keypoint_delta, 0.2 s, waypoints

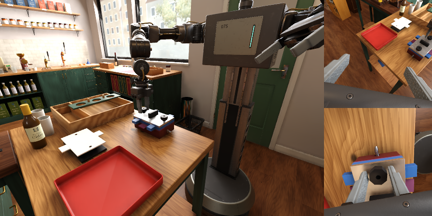R -99 290 692, 0 100 0, 59 0 81, 41. L 284 22 388, -80 59 -14, -1 21 98, 110. Camera 382, -1 38 92, 100 2 0

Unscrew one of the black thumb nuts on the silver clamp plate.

R501499499480500526519500476 L500500500500499500501499500
